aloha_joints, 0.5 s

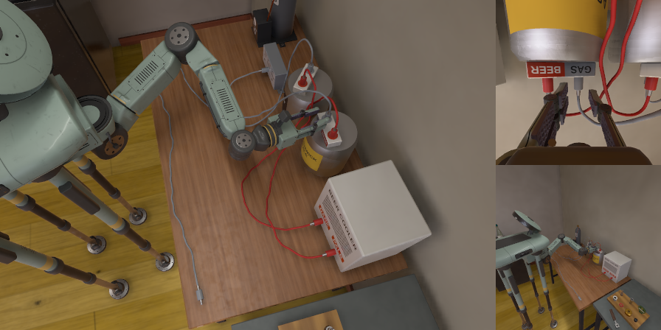R joints -17 107 91 121 -22 -92 80, 765 -325 238, 98 -15 -13, 15 99 0, 36. Torso joints 560. Base. Camera 279 -676 1100, 24 36 -90, 82 -57 -1
[-0.297, 1.867, 1.595, 2.105, -0.381, -1.609, 1.391, 0.30, 0.560, 0.000, 0.000, 0.000]

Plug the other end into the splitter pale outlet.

[-0.285, 1.856, 1.282, 2.227, -0.880, -1.851, 1.444, 0.30, 0.560, 0.000, 0.000, 0.001]
